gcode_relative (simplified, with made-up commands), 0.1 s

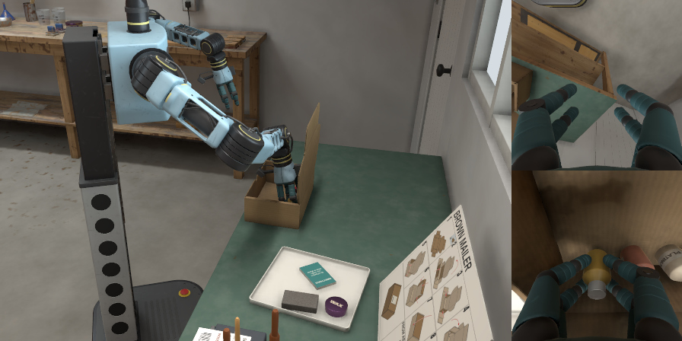R 465 -198 810, 23 -15 -96, 51 86 -1, 14, tips 19 -14 130, 19 16 130, -19 17 130, -19 -17 131. L 372 288 982, 27 -2 -96, 1 100 -2, 52, tips 19 34 131, 19 -34 131, -19 -34 131, -19 34 131. Base. Camera -3 -1480 1619, 23 86 -46, 97 -26 1

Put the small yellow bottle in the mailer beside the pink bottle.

T1 G91 G1 X0.0 Y0.0 Z0.0 A0.0 B0.0 C0.0 S0.0
T1 M100 (thumb) 0.5 -2.5 1.0
T1 M100 (index) -0.5 5.0 2.5
T1 M100 (middle) -0.5 5.5 2.5
T1 M100 (ring) -0.5 -6.0 2.5
T2 G91 G1 X0.0 Y0.0 Z0.0 A0.0 B0.0 C0.0 S52.8
